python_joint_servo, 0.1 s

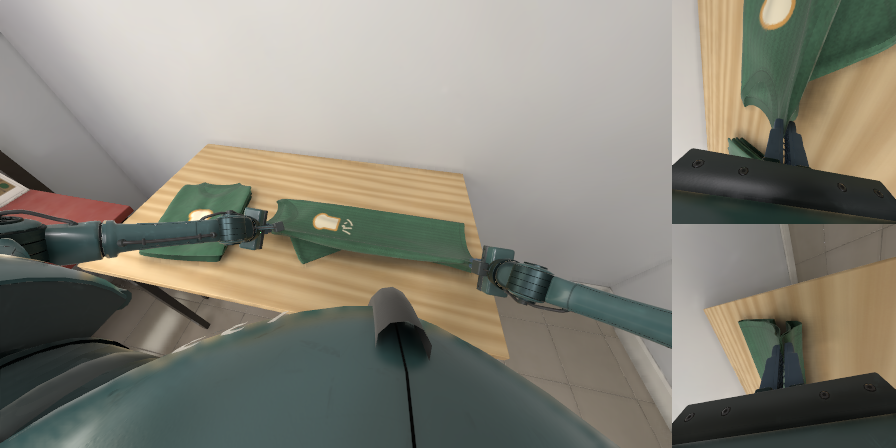R joints 57 61 -97 104 -163 42 -9, 499 -300 72, 64 2 -77, -77 0 -64, 4. L joints 48 62 -86 103 17 -44 -15, 500 323 69, 64 4 -76, -77 0 -64, 4. Torso joints 504. Base. Head 12 50. Camera 105 16 627, 63 13 -77, 21 -98 0
right.servo_j([1.003, 1.069, -1.694, 1.817, -2.849, 0.738, -0.159])
right.gripper.move(0.004)
left.servo_j([0.841, 1.087, -1.493, 1.790, 0.303, -0.769, -0.268])
left.gripper.move(0.004)
torso.move(0.504)
base.move(0.000, 0.000, 0.000)
head.move(0.210, 0.872)

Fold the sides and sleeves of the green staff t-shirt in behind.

right.servo_j([0.678, 1.062, -1.307, 1.826, -2.862, 0.774, -0.332])
right.gripper.move(0.000)
left.servo_j([0.821, 1.091, -1.491, 1.796, 0.265, -0.766, -0.242])
left.gripper.move(0.000)
head.move(0.208, 0.869)
